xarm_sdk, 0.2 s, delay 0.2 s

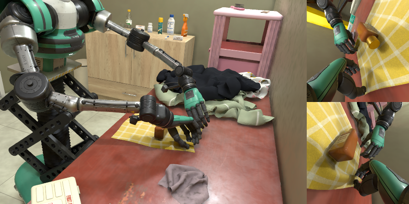R 682 -208 754, 55 -6 -83, 27 96 11, 9, tips 16 40 121, 20 63 124, 4 65 124, -13 64 121, -28 66 109. L 701 -53 761, 54 -3 -84, -7 99 -8, 49, tips 17 -15 124, 21 -79 125, 4 -79 125, -13 -79 122, -28 -81 109. Base. Camera 742 -926 1234, -24 88 -42, 96 28 5
right.set_servo_cartesian([682.3, -207.9, 754.0, 172.4, 32.7, 159.8])
right.set_gripper_position(83)
right.move_thumb(16.0, 39.8, 120.5)
right.move_index(20.3, 63.3, 123.7)
right.move_middle(3.9, 64.9, 123.8)
right.move_ring(-12.6, 63.9, 121.4)
right.move_little(-27.7, 66.0, 109.1)
left.set_servo_cartesian([701.2, -52.6, 761.3, -174.4, 32.4, -173.2])
left.set_gripper_position(435)
left.move_thumb(16.6, -14.6, 124.4)
left.move_index(21.3, -78.9, 125.1)
left.move_middle(3.7, -78.7, 125.1)
left.move_ring(-12.7, -79.0, 121.9)
left.move_little(-28.1, -81.1, 109.2)
base.move(0.0, 0.0, 0.0)

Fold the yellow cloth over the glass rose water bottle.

right.set_servo_cartesian([680.9, -204.6, 751.2, 171.8, 32.7, 159.5])
right.set_gripper_position(27)
right.move_thumb(16.1, 42.8, 120.5)
right.move_index(20.2, 59.5, 123.5)
right.move_middle(3.9, 62.1, 124.2)
right.move_ring(-12.6, 61.1, 121.4)
right.move_little(-27.7, 63.2, 109.1)
left.set_servo_cartesian([702.4, -50.6, 755.4, -174.8, 32.3, -173.4])
left.set_gripper_position(488)
left.move_thumb(15.5, -11.5, 123.8)
left.move_index(21.3, -81.3, 125.1)
left.move_middle(3.8, -81.7, 125.1)
left.move_ring(-12.6, -82.5, 122.0)
left.move_little(-27.0, -84.6, 109.2)
base.move(-0.1, 0.1, 0.0)
